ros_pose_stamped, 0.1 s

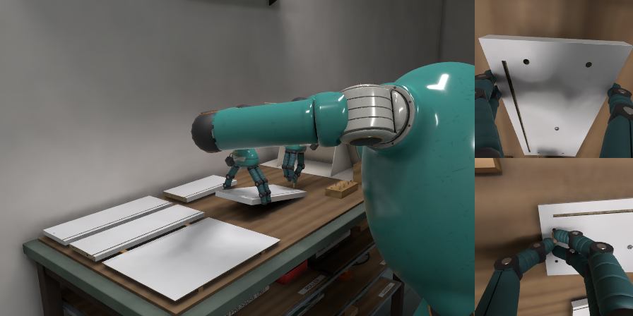R 508 -100 69, -3 17 -99, -10 98 17, 0, tips 0 -7 145, 12 8 146, -12 4 145. L 504 128 68, 0 1 -100, 99 12 0, 126, tips 0 78 144, 12 -77 145, -12 -76 145. Base. Camera -387 979 480, 71 -66 -24, -68 -73 -3
right_pose: {position: {x: 0.5081, y: -0.1001, z: 0.0685}, orientation: {x: 0.051, y: -0.995, z: -0.085, w: 0.009}}
right_gripper: {position: 0.0000}
right_thumb: {thumb_x: 0.0000, thumb_y: -0.0072, thumb_z: 0.1445}
right_index: {index_x: 0.0115, index_y: 0.0081, index_z: 0.1463}
right_middle: {middle_x: -0.0115, middle_y: 0.0044, middle_z: 0.1449}
left_pose: {position: {x: 0.5037, y: 0.1276, z: 0.0678}, orientation: {x: -0.665, y: -0.747, z: -0.001, w: 0.004}}
left_gripper: {position: 0.1261}
left_thumb: {thumb_x: 0.0000, thumb_y: 0.0781, thumb_z: 0.1438}
left_index: {index_x: 0.0115, index_y: -0.0773, index_z: 0.1448}
left_middle: {middle_x: -0.0115, middle_y: -0.0762, middle_z: 0.1450}
base: {forward: 0.0000, left: 0.0000, turn_left: 0.000}

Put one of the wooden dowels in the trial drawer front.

right_pose: {position: {x: 0.5080, y: -0.1007, z: 0.0666}, orientation: {x: 0.051, y: -0.993, z: -0.103, w: 0.010}}
right_thumb: {thumb_x: 0.0000, thumb_y: -0.0044, thumb_z: 0.1428}
right_index: {index_x: 0.0115, index_y: 0.0037, index_z: 0.1446}
right_middle: {middle_x: -0.0115, middle_y: 0.0039, middle_z: 0.1447}
left_pose: {position: {x: 0.5039, y: 0.1278, z: 0.0679}, orientation: {x: -0.665, y: -0.747, z: -0.001, w: 0.004}}
left_gripper: {position: 0.1227}
left_thumb: {thumb_x: 0.0000, thumb_y: 0.0643, thumb_z: 0.1489}
left_index: {index_x: 0.0115, index_y: -0.0682, index_z: 0.1482}
left_middle: {middle_x: -0.0115, middle_y: -0.0653, middle_z: 0.1487}
base: {forward: 0.0000, left: -0.0001, turn_left: 0.000}
